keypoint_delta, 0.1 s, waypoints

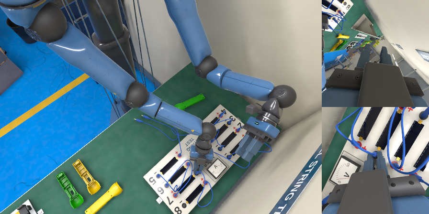R 163 955 141, -8 83 -55, -99 1 16, 11. L 267 658 146, -53 43 -73, 22 -76 -61, 27. Base. Camera 1011, -1 90 44, 100 1 0

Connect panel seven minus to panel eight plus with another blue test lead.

R501511500488501501509500498 L501501499500500499500500499 B500500500
